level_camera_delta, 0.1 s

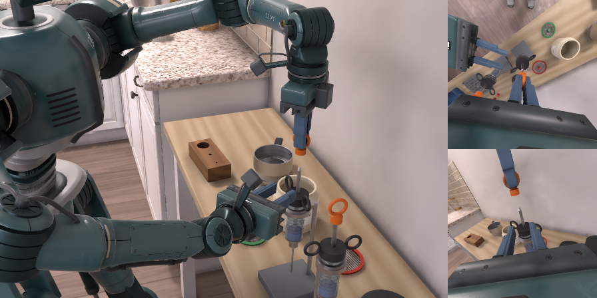R 101 567 810, 61 15 78, 78 0 -62, 30. L 139 484 860, 0 100 0, 48 0 88, 6. Base. Camera 847, 0 51 86, 100 0 0

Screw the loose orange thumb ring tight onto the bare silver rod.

R500500500 L500502500500500500494 B500500500
